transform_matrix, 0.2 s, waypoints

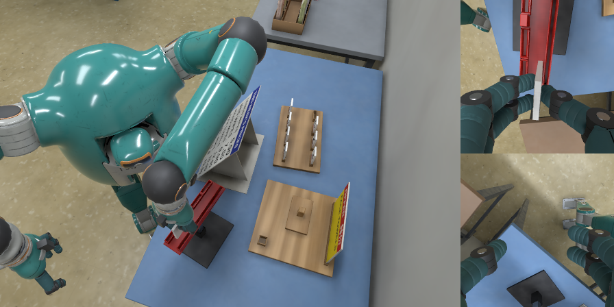R 344 -278 244, -2 1 -100, -100 4 2, 60, tips 0 -39 145, 12 38 147, -12 38 147. L 415 3 280, -6 -3 -100, 88 47 -7, 0, tips 0 9 145, 12 -7 147, -12 -8 146. Base. Camera 677 -17 959, -45 28 -85, 53 85 0
right matrix: -0.040 -0.999 -0.015 0.344 -0.999 0.040 0.005 -0.278 -0.005 0.015 -1.000 0.244; gripper: 0.060; thumb: 0.000 -0.039 0.145; index: 0.012 0.038 0.147; middle: -0.012 0.038 0.147
left matrix: -0.467 0.882 -0.063 0.415 0.884 0.467 -0.025 0.003 0.008 -0.068 -0.998 0.280; gripper: 0.000; thumb: 0.000 0.009 0.145; index: 0.012 -0.007 0.147; middle: -0.012 -0.008 0.146
base: 0.000 0.000 0.000

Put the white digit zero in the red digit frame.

right matrix: -0.040 -0.999 -0.015 0.344 -0.999 0.040 0.006 -0.278 -0.005 0.015 -1.000 0.244; gripper: 0.061; thumb: 0.000 -0.040 0.145
left matrix: -0.475 0.877 -0.067 0.392 0.880 0.474 -0.025 -0.018 0.010 -0.071 -0.997 0.266; thumb: 0.000 -0.021 0.126; index: 0.012 0.019 0.132; middle: -0.012 0.016 0.133
